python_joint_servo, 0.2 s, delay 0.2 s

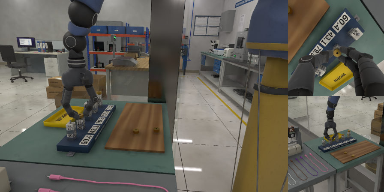R joints 20 113 -111 90 0 21 144, -35 -998 93, 0 0 -100, 47 -88 0, 15, tips 0 -19 176, 15 19 178, -15 17 178. Torso joints 903. Base. Camera 629 -837 373, -94 12 -31, 12 99 3
arm.servo_j([0.349, 1.977, -1.938, 1.573, -0.005, 0.368, 2.507])
arm.gripper.move(0.015)
arm.move_thumb(0.000, -0.019, 0.176)
arm.move_index(0.015, 0.019, 0.178)
arm.move_middle(-0.015, 0.017, 0.178)
torso.move(0.903)
base.move(0.000, 0.000, 0.000)

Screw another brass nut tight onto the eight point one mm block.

arm.servo_j([0.346, 1.977, -1.938, 1.572, -0.004, 0.368, 2.502])
arm.gripper.move(0.027)
arm.move_thumb(0.000, -0.025, 0.176)
arm.move_index(0.015, 0.026, 0.178)
arm.move_middle(-0.015, 0.023, 0.178)
